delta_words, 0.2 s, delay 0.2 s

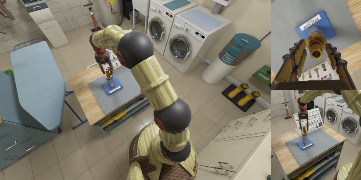R -221 688 563, 0 100 -1, -100 0 -9, 49. Camera 1732, 0 87 49, 100 0 0

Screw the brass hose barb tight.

R right 0 close 23
